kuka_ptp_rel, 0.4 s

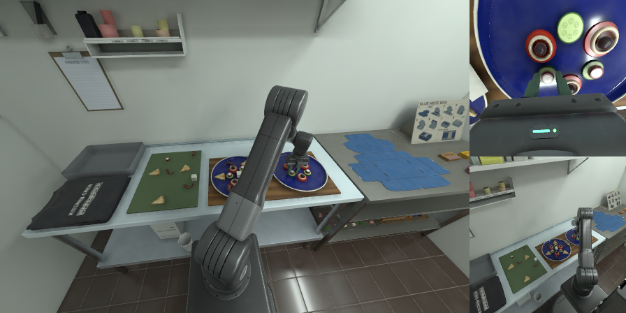R joints 38 57 69 0 53 -34, 487 -419 43, 0 0 -100, -8 -100 0, 32. Torso joints 520. Base. Head -7 42. Camera -85 -12 718, 74 -9 -67, -12 -99 0

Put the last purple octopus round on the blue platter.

PTP_REL {A1 -0.38, A2 -2.05, A3 0.31, A4 -0.01, A5 1.73, A6 0.39}
